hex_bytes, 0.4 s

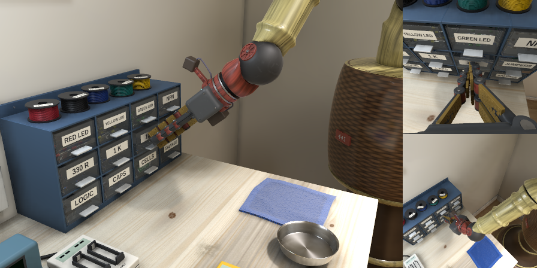R -90 293 735, -72 64 26, 33 -1 94, 0. Camera 404, 0 36 93, 100 -1 0

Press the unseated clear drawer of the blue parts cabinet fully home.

83280F844800800800FFA
